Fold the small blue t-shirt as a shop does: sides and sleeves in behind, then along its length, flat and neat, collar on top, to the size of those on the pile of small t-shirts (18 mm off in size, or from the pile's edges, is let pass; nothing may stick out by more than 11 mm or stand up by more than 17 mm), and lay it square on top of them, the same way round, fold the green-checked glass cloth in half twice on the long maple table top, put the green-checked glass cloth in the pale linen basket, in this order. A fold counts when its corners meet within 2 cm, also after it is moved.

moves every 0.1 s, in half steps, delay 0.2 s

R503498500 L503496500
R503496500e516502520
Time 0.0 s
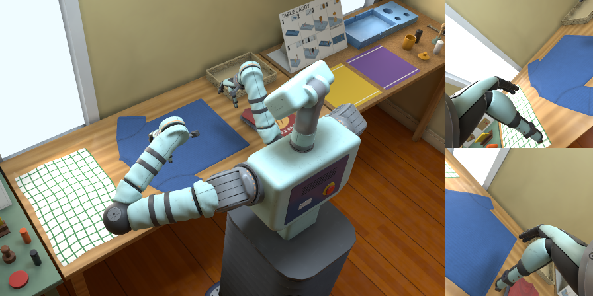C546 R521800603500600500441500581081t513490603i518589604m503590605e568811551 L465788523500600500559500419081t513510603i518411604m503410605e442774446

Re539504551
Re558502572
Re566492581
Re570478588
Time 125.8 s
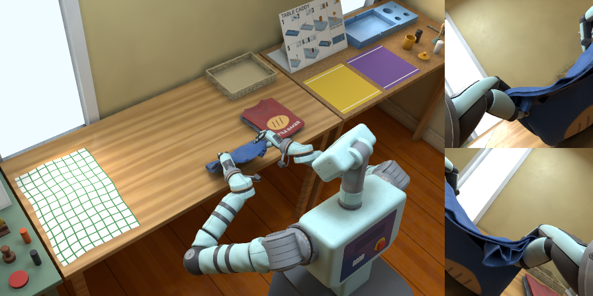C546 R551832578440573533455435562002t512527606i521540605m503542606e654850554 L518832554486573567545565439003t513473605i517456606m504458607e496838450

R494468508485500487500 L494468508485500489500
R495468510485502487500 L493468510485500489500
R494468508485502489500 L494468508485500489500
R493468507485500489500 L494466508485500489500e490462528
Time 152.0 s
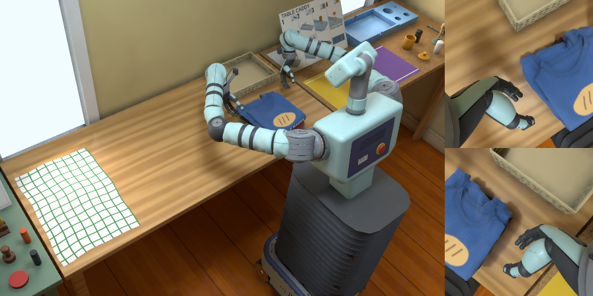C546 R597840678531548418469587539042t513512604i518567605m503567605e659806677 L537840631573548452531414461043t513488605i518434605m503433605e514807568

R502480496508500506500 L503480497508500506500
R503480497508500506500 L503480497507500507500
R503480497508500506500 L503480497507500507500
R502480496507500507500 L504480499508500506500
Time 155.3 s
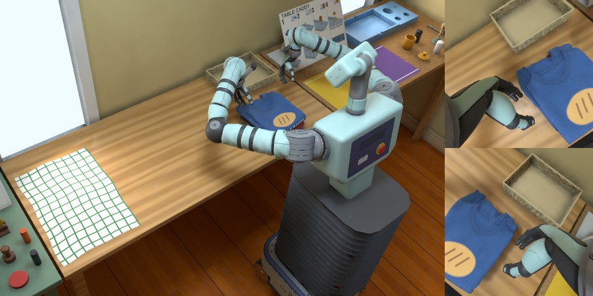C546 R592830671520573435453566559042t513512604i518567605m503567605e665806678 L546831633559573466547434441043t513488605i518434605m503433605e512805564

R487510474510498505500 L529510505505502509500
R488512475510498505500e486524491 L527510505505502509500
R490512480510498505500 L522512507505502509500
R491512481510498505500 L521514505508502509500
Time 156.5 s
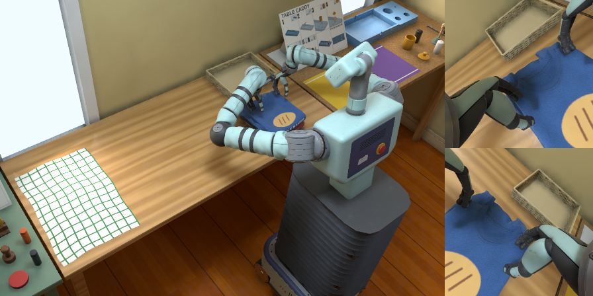C546 R585841661516587452445548569042t513512604i518567605m503567605e662816675 L557842637543587475555453431043t513488605i518434605m503433605e516814568

R499522501 L499522501
R500520503e496524487 L499520501
R500514503 L499514501
R500510500 L500508500
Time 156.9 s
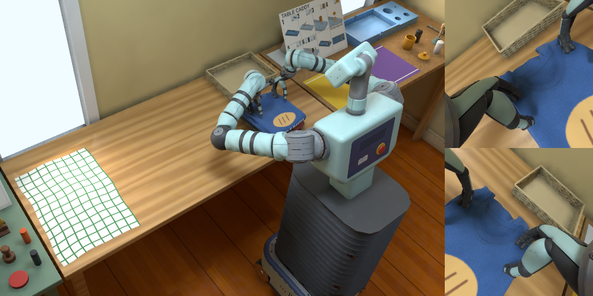C546 R585847662515587453445547569042t513512604i518567605m503567605e662820673 L556848637543587474555453431043t513488605i518434605m503433605e517818567

L500504500
hold
L501498499
hold
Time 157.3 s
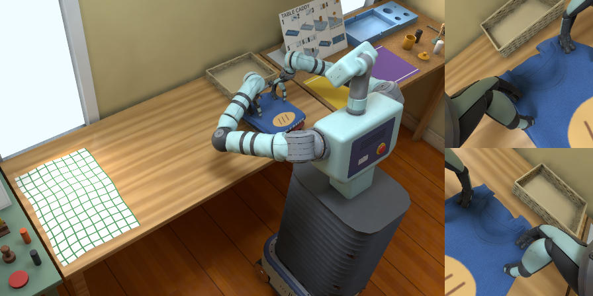C546 R585849663515587453445547569042t513512604i518567605m503567605e662823672 L556850638543587475555453431043t513488605i518434605m503433605e518820567

hold
hold
R501498499 Lm500500501
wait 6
R500496503 L499496501
R497496503 L497496503
R497498503 L496498504
R497498503 L496498504m500500499
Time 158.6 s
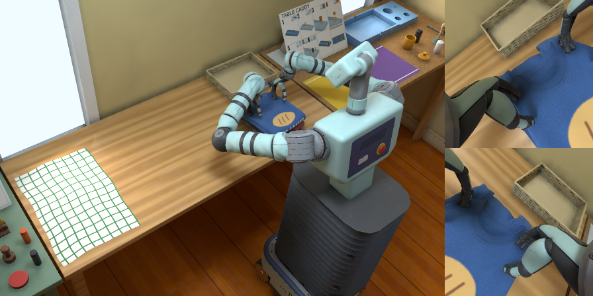C546 R584849663515587453445547569042t513512604i518567605m503567605e662823672 L556850638543587475555453431042t513488605i518434605m503433606e518820567

R497496503 L496496504
R497496503 L496496504e505508506
R496498501 L496498504
R494498503 L496498504
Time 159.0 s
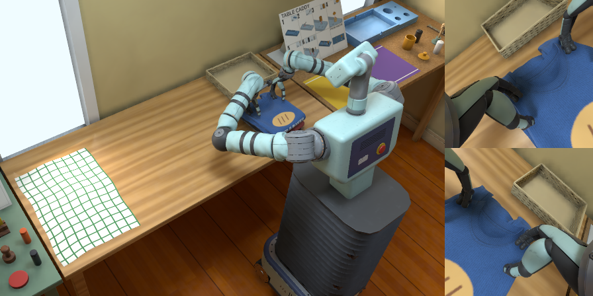C546 R583849664515587453445547569042t513512604i518566605m503567605e661823672 L555850639543587475555453431042t513488605i518434605m503434605e519820568

R496496504 L496496504
R497496503 L496496504
hold
hold
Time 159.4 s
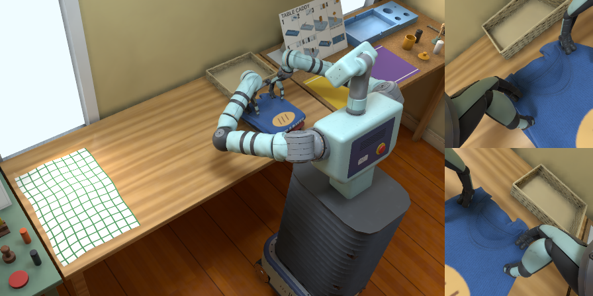C546 R582849665515587453445547569042t513512604i518566605m503567605e660823672 L553850640543587475555453431042t513488605i518434605m503434605e519821568

hold
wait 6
R501494501499500499500t500504500i500496500m500496500 L500494500t500496500i500504500m500503501
R498492504497500497500t500505500i500495500m500495500 L497492503496500498500t500495500i500505500m500504501
R495488510495500494500 L494490505493500495500t500498500i500501500m500501500
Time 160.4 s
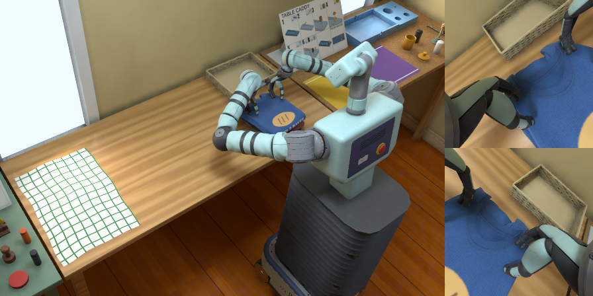C546 R582849665515587453445547569042t513512604i518566605m503567605e660823672 L553850641543587475555453431042t513488605i518434605m503434605e519821569

R495484513492500494500t500504500m500499500 L493488507492500494500t500494499i500504499m500502499
R494484514490500493500t500501500m500499500 L491486508490500493500t500498500i500501500m500502500
R494482514489500491500t500504500i500497500m500498500 L493486510489500491500t500497500i500503500m500502500
R494484514489500491500t500499500i499500500m500499500 L493488510489500491500t500492499i500506499m500504500
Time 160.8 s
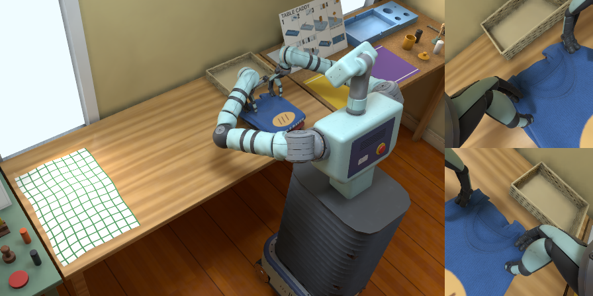C546 R581847667518584449447552567033t513517605i518562605m503563605e657820672 L552848642545584471553448433035t513484604i518437605m503436605e519818571

R494488514489500491500t500499500i500501500 L491490508491500490500t500501500i500499500m500501500
R494492511490500493500 L491492508492500491500t500502500i500498500
R494494511490500493500 L494494508490500493500m500498500
R494496511489500491500 L494498508489500491500
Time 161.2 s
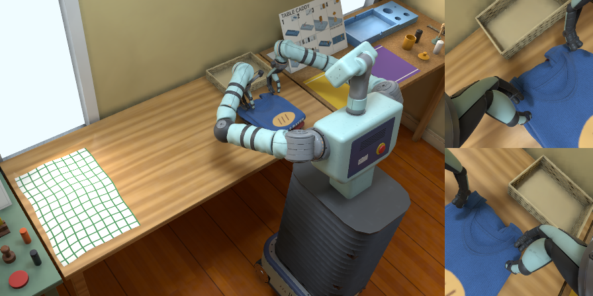C546 R580844671524578442451562562031t513517605i517561605m503561605e653814673 L550846644551578464549439438025t513479604i518442605m504440605e520815574

R495498510489500491500 L493500507489500491500m500499500
R494500508489500491500 L493500507489500491500
R494500508492500491500 L494500508489500491500
R494502508492500491500 L494500508490500493500
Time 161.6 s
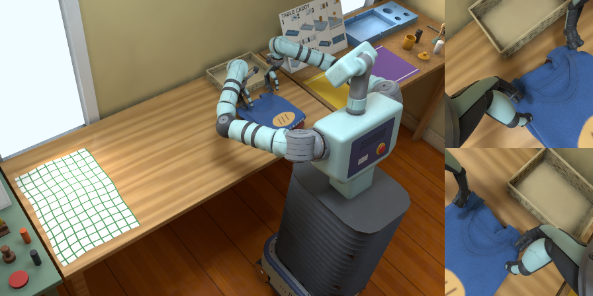C546 R578844673529570435455570556032t513517605i518562605m503562605e647811672 L548846646556571457545430444032t513483604i518439605m503438605e522812578

R497502508489500491500 L495502507490500493500
R497502506489500491500 L496502504489500491500
R498502504490500493500 L497502503489500491500
R501504501492500494500 L500504500492500494500
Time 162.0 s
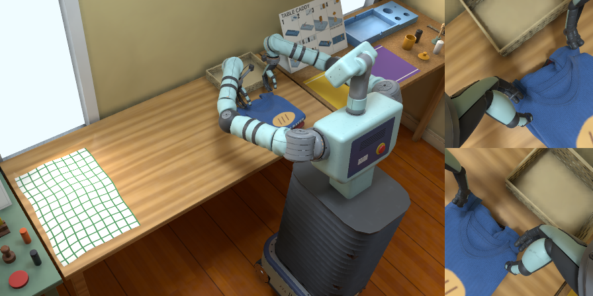C546 R576845676534562430460577550032t513517605i518562605m503562605e641808669 L547847648561563451540423450032t513483604i518439605m503438605e525810583

R503506497495500494500 L501506499493500495500
R507512493 L506510495
R509516492499500499500 L506512492
R509514492 L505510490
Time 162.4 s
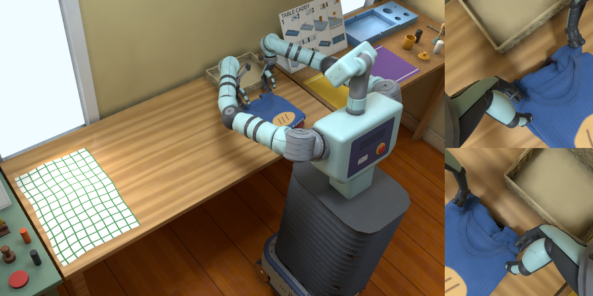C546 R576846676537556426465583544032t513517605i518562605m503562605e636806667 L546848649564555447535417456032t513483604i518439605m503438605e528809587

R506508492 L505506493
R504504496 L503504494
hold
hold
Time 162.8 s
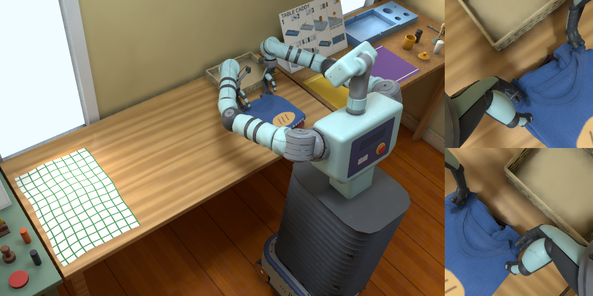C546 R577850675538555425465583543032t513517605i518562605m503561605e637809667 L547851648564555447535417456031t513483604i518439605m504439605e528811585

hold
Li500499500m499497501
hold
R504496496 Lm499496502
Li500498501
hold
Lm500496501
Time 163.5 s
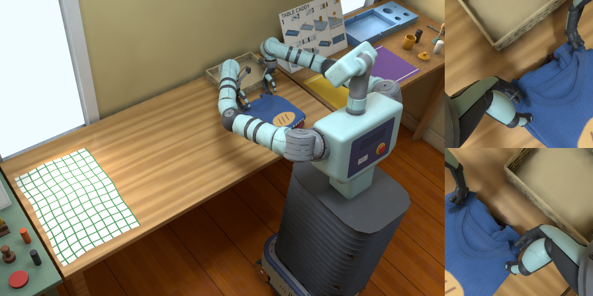C546 R577850675538555425465583543032t513517605i518562605m503561605e637809667 L547851648564555447535417456030t513483604i518439605m503440605e528811585

Lm500495501
hold
hold
L504500496
Lm499495501
Li500499499
Lm499495501
hold
Lm500494501
hold
Li501500500
R503496497
Li500500501
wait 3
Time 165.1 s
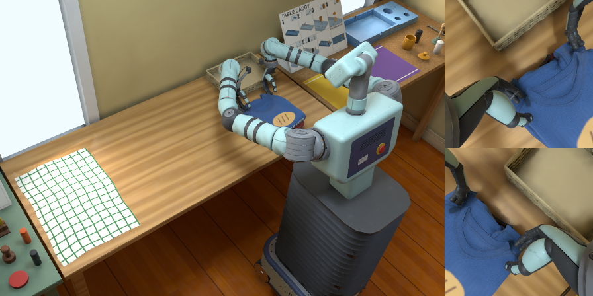C546 R577850675538555425465583544032t513517605i518562605m503562605e637809667 L547851648564556447535417456032t513483604i518438605m503439605e527811585

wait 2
R503498494 L503502494m500494501
L506502492
R505500493 L509502489
R506502492 L510502488
R507500490 L510502488
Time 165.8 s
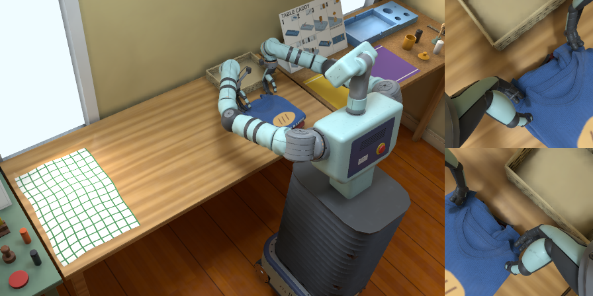C546 R578851675538555425465583544032t513517605i518562605m503561605e638810667 L547851647564556447535418456032t513483604i518438606m504439605e527811585

R507500490 L510502488i500500499
R507500490 L509502486m499494501e502514496
R509498489 L509502486
R509498489 L510502488
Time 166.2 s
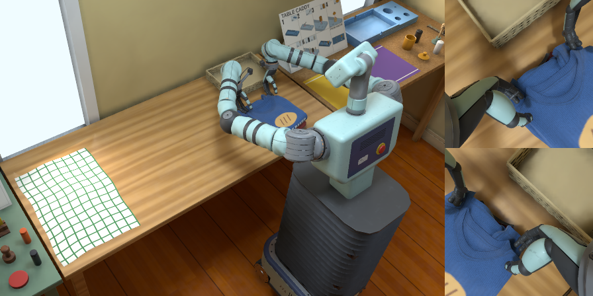C546 R579851673538555425465583544032t513517605i518561605m503561605e640811668 L548851645564556447536418456031t513483604i518439605m504439605e526812583

R509498489m501501501 L509502489m499493501
R509498489 L509502489
R508498488m500502501 L509502489
R508498488m500502501 L508502488i500499501
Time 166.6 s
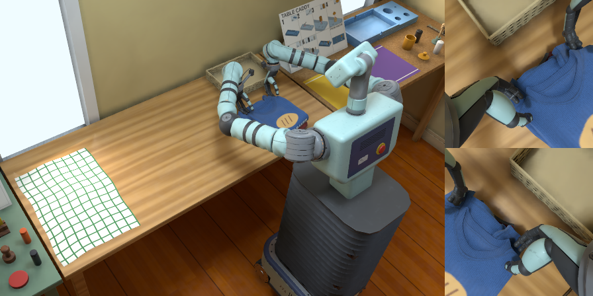C546 R580851671538555425465583544032t513517605i518561605m504561605e642812669 L550851644564556447535418456031t513483604i518439605m503439605e525814582

R510498488 L508502488m499494502
R510498488e506512500 L509502489
R508498488m500503501 L507502490
R506500489 L506504492m500494502
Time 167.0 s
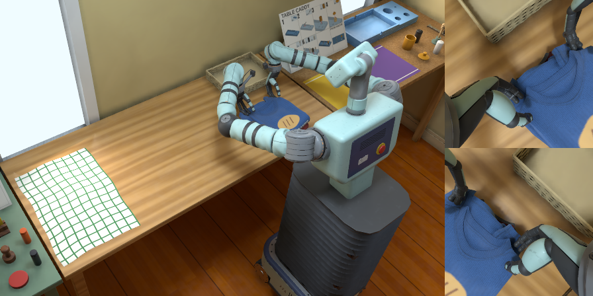C546 R582851669538555426465583544032t513517605i518561605m504561605e645813670 L551851642564556447535418456032t513483604i518438605m503438605e524814580

R506500492 L506502492
Rm500503500
Lm500493501
Ri500501501
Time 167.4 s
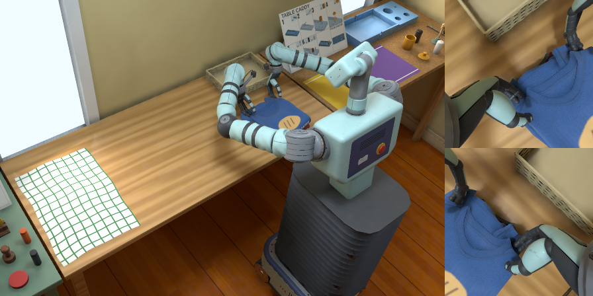C546 R583851668537555425465583544032t513517605i518562605m504561606e646814670 L552851641564556447535418456032t513483604i518438606m503439606e523814579

hold
Rm499504501
L503502497
R501500499 L501502499
R500500500 L501502501
R498500504i499500499 L498502504
R495500507m500504501 L497502506
R495498507 L495502507
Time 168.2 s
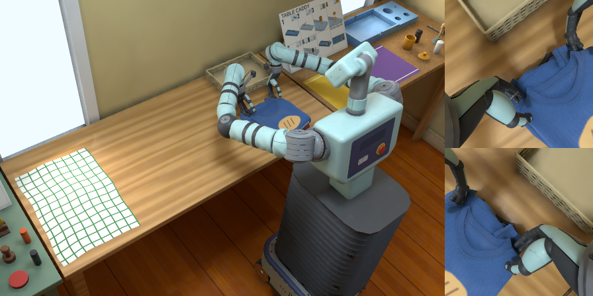C546 R582851668537555425465583544032t513517605i518562606m503561605e646814670 L552851641564556447535417456031t513483604i518438606m503439605e524814580

R495498507i500501500 L494502508
R495498507 L494500508m500492501
R495498507i501501500 L495498507i500499499
R495496507 L495498507
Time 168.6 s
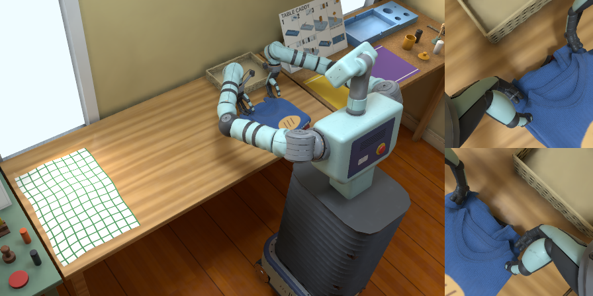C546 R581851669538555425466583543033t513517605i517561605m503563605e644813669 L550851643564555447535417456031t513483604i518439606m503439605e525814581

R495496507 L495500507
R495498507m500499500 L495498507m501498501
R495498507m500497499 L495498507i500498501m501499501
R497496506 L495498507i500499501m501501500
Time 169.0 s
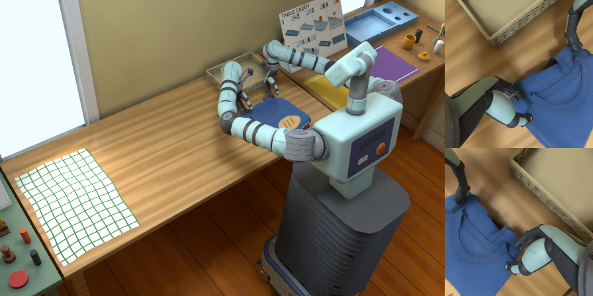C546 R580851672538555425466583543034t513517605i518562605m503565606e642812669 L549852645564555447535417456034t513483604i518439604m503434606e526813583

R497496506 L497496506m500503500
R497496503 L497496503i500501500m499505499
R499496501 L499496501
hold
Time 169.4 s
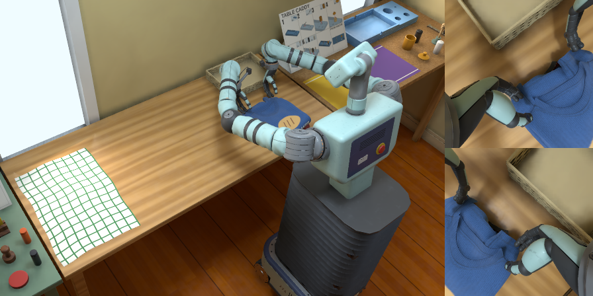C546 R578851674538555425466583543033t513517605i518562605m503562605e639811668 L548852647565555447535417456034t513483604i518438605m504434606e527812585

L501498499
hold
hold
R503494497503500503500t500501500 L501492499501498501500i500501500m500502500
R503488497504500504500 L503488497504498504500t500499500m500501500
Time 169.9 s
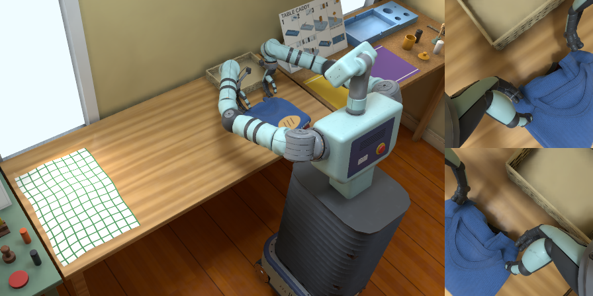C546 R578851674538555425465583543033t513517605i518562605m503562605e638811667 L547852648564555447535417456032t513483604i518438605m503438606e528812585

R504484496507500505500t500506499i500497500m500498500 L502484496505500506500t500493499i500505499m500503499
R504480496508500506500t500502500i500499500 L502480496508500506500t500499500i500501500m500501500
R503476497511502509500t500503500i500499500m500499500 L503474497511498509500t500494499i500504499m500503499
R503474497512502510500t501509498i500495499m500497499 L503474497512498510500t500501500i500500501m500501500
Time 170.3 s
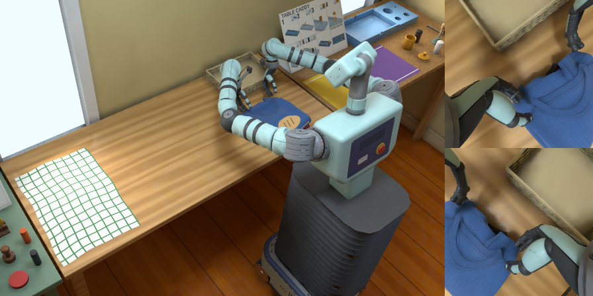C546 R578850674536558427463581546031t513518604i518562605m503561605e640811668 L547850648563558449537419455029t513481604i518440605m503439605e526812584

R504478496512502510500t500501500i500499500m501500500 L502478496512498510500t500497500i500502500m500501500
R504484496514502512500t500506499i500496500m500497500 L502484496514498512500t500502501i500498501m500499501
R503490497514500512500t499495501i500501501m500500501 L502490496514498512500i500499500m501500500e496514487
R503492497514500512500e513518499 L504494496512498510500
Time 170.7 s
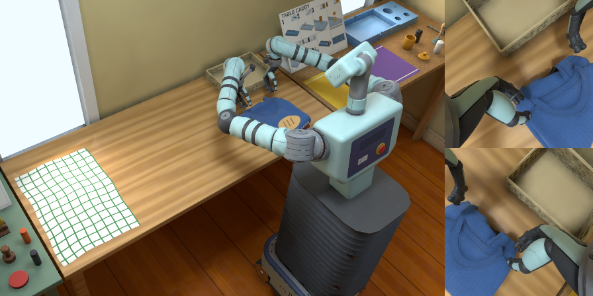C546 R578846674531567433459573554021t513525603i518558605m503559604e646811671 L547846648559567455544427448024t513478604i518442605m503441605e523810581

R505494493515500511500 L506496495512498510500m500501500
R506496492515502511500 L507498493512498510500
R506498492514502512500 L506496492514498512500
R506496492514500512500 L506496492512498513500
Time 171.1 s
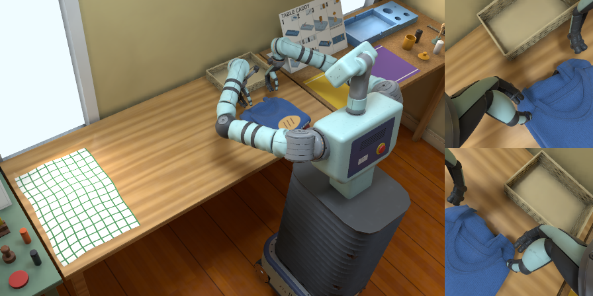C546 R578845674524577441453563562025t512521604i518559605m503559605e651814672 L547845647554576464551436442026t513480605i518441605m504441605e521813577

R505496490512500510500 L507496490511498512500
R506496489514502509500 L507498490512498510500
R507498490515502511500 L507498490514498512500
R507498490514500512500 L509498489514500512500
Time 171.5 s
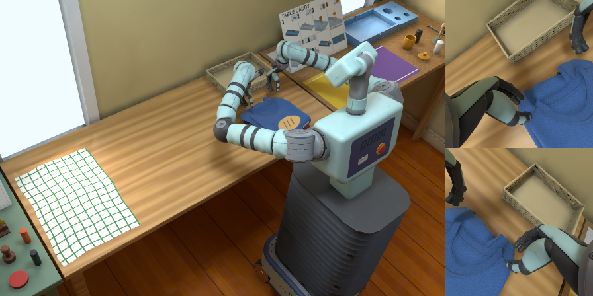C546 R579845672517585449448551568026t512520604i518559606m503559605e655817673 L548845646547584472557447437026t513480605i518441605m503442605e520814573

R508498488514500512500 L509498489512498510500
R508498488515500511500 L509498489511498512500
R507498490515502511500e513524493 L510498491512498513500
R507498490514502512500 L510500491514498512500
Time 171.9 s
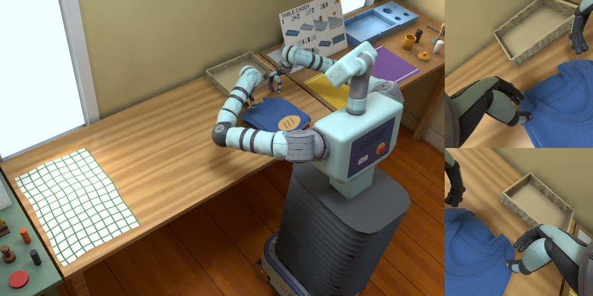C546 R580845671509591459445539574026t512520604i518559606m503559605e660820673 L550846644540590482562459433026t513480605i518441605m503442605e518817569

R506500489512500510500 L507500490512498510500
R506500489514500509500 L507500490512498510500
R507500490515500511500 L507500490511498512500
R507502490514500512500 L506502492511498512500
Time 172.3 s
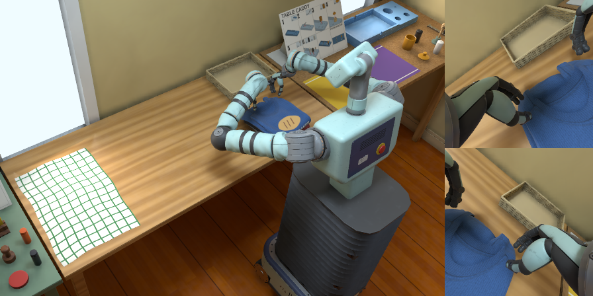C546 R581846669501595469443526578026t512520604i518559606m503559605e664825672 L551846643531595492566472430026t513480605i518441605m503442605e517818567

R506510492512500510500 L506510492512500510500e506526489
R505518493514500509500 L506518492511500509500e509532486
R505522493512500508500 L505522493508500509500
R505522493508500506500 L504524496507500507500
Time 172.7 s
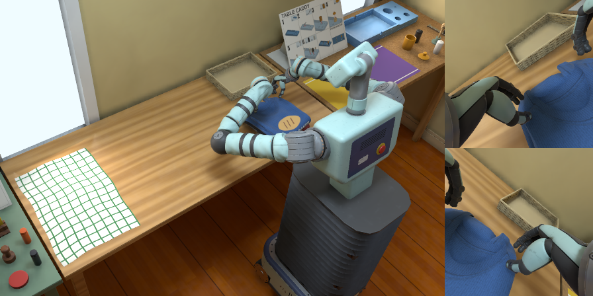C546 R582847668493598480442512580026t512520604i518559606m503559605e667829670 L552848642523597501569484429026t513480605i518441605m503442605e518822564

R504520496505500506500 L504520496504500504500
R503514497504500504500 L503512497503500503500
hold
L501500499501500501500
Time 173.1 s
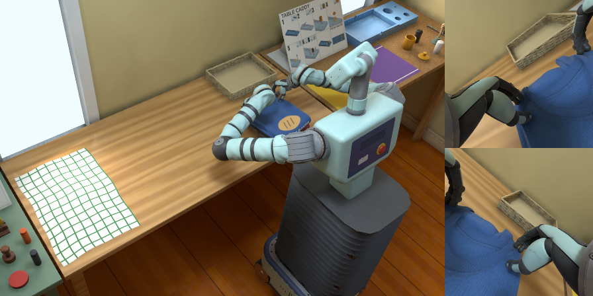C546 R582853667488598487441503581026t512520604i518559606m503559605e671834667 L552853641518598506569492428026t513480605i518441605m503442605e519827562

R501498499
hold
hold
hold
